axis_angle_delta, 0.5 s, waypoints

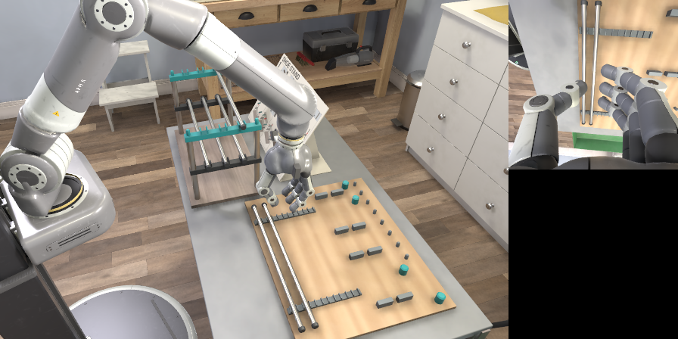R 534 -245 184, -6 3 -100, 93 -35 -7, 19, tips 0 -22 175, 30 20 178, 0 20 178, -30 20 178. Base. Camera 49 -799 900, 45 62 -64, 81 -59 -1

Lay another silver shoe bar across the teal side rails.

position: -2.8 -5.9 -11.0; rotation: 0.34 0.93 -0.16 0.6; thumb: 0.0 0.0 0.0; index: 0.0 -0.1 0.0; middle: 0.0 -0.1 0.0; ring: 0.0 0.0 0.0
base: 0.0 0.0 0.0
